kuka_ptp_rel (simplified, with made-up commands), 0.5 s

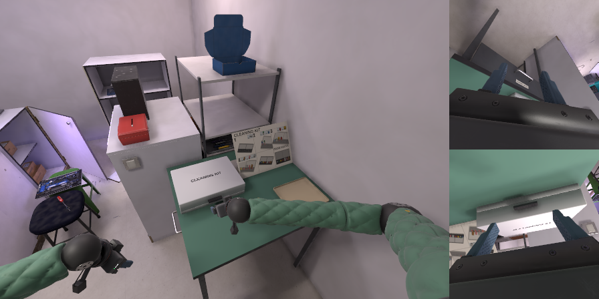R joints 42 46 -78 125 10 -70 70, 642 -97 147, 66 16 -74, -23 97 0, 100. L joints 23 71 -60 136 40 -66 22, 486 304 140, 28 -12 -95, 67 73 11, 60. Torso joints 931. Base. Head -10 37. Camera 146 -13 854, 78 -14 -61, -17 -98 0

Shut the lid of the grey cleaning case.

R: PTP_REL {A1 0.95, A2 0.54, A3 0.14, A4 1.86, A5 3.08, A6 -2.30, A7 -0.39}
L: PTP_REL {A1 0.02, A2 0.02, A3 0.02, A4 0.05, A5 0.03, A6 -0.04, A7 0.01}
